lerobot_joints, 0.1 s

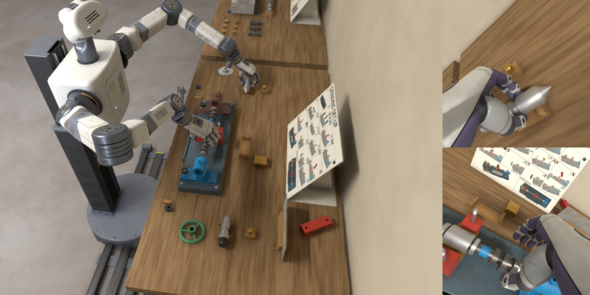R joints 120 41 -119 128 -118 61 -79, 489 -96 148, 0 16 -99, 100 -1 0, 61, tips 15 9 124, 21 84 125, 4 85 125, -13 84 122, -27 87 109. L joints 101 66 -121 89 73 -36 36, 616 421 32, 0 0 -100, -100 0 0, 29, tips 15 -29 125, 24 -69 126, 7 -77 125, -10 -40 66, -21 -39 60. Torso joints 638. Base. Camera 691 -1041 1145, -10 67 -74, 99 14 0
{"right_j1.pos": 120.0, "right_j2.pos": 40.7, "right_j3.pos": -119.4, "right_j4.pos": 128.1, "right_j5.pos": -117.9, "right_j6.pos": 60.6, "right_j7.pos": -79.4, "right_grip.pos": 63, "right_thumb_x.pos": 15.1, "right_thumb_y.pos": 8.8, "right_thumb_z.pos": 124.2, "right_index_x.pos": 21.2, "right_index_y.pos": 84.5, "right_index_z.pos": 125.3, "right_middle_x.pos": 4.3, "right_middle_y.pos": 84.7, "right_middle_z.pos": 124.8, "right_ring_x.pos": -12.8, "right_ring_y.pos": 84.4, "right_ring_z.pos": 122.0, "right_little_x.pos": -27.1, "right_little_y.pos": 86.6, "right_little_z.pos": 109.3, "left_j1.pos": 100.8, "left_j2.pos": 65.7, "left_j3.pos": -120.5, "left_j4.pos": 89.5, "left_j5.pos": 72.5, "left_j6.pos": -36.5, "left_j7.pos": 36.0, "left_grip.pos": 30, "left_thumb_x.pos": 14.7, "left_thumb_y.pos": -28.7, "left_thumb_z.pos": 124.5, "left_index_x.pos": 23.7, "left_index_y.pos": -68.6, "left_index_z.pos": 125.8, "left_middle_x.pos": 6.7, "left_middle_y.pos": -77.2, "left_middle_z.pos": 125.3, "left_ring_x.pos": -10.1, "left_ring_y.pos": -40.1, "left_ring_z.pos": 66.0, "left_little_x.pos": -21.5, "left_little_y.pos": -39.1, "left_little_z.pos": 59.8, "t1.pos": 638.1, "forward.pos": 0.0, "left.pos": 0.0, "turn_left.pos": 0.0}

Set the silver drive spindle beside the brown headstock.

{"right_j1.pos": 120.0, "right_j2.pos": 40.7, "right_j3.pos": -119.4, "right_j4.pos": 128.1, "right_j5.pos": -117.9, "right_j6.pos": 60.6, "right_j7.pos": -79.4, "right_grip.pos": 63, "right_thumb_x.pos": 15.2, "right_thumb_y.pos": 8.0, "right_thumb_z.pos": 124.1, "right_index_x.pos": 21.2, "right_index_y.pos": 85.2, "right_index_z.pos": 124.9, "right_middle_x.pos": 4.4, "right_middle_y.pos": 84.5, "right_middle_z.pos": 124.7, "right_ring_x.pos": -12.7, "right_ring_y.pos": 84.6, "right_ring_z.pos": 122.0, "right_little_x.pos": -27.1, "right_little_y.pos": 86.7, "right_little_z.pos": 109.2, "left_j1.pos": 100.8, "left_j2.pos": 65.7, "left_j3.pos": -120.5, "left_j4.pos": 89.5, "left_j5.pos": 72.5, "left_j6.pos": -36.5, "left_j7.pos": 36.0, "left_grip.pos": 5, "left_thumb_x.pos": 16.7, "left_thumb_y.pos": -49.5, "left_thumb_z.pos": 117.0, "left_index_x.pos": 22.2, "left_index_y.pos": -55.6, "left_index_z.pos": 122.3, "left_middle_x.pos": 5.7, "left_middle_y.pos": -65.7, "left_middle_z.pos": 122.3, "left_ring_x.pos": -10.1, "left_ring_y.pos": -40.1, "left_ring_z.pos": 64.0, "left_little_x.pos": -21.0, "left_little_y.pos": -39.1, "left_little_z.pos": 57.8, "t1.pos": 638.1, "forward.pos": 0.0, "left.pos": 0.2, "turn_left.pos": 0.0}
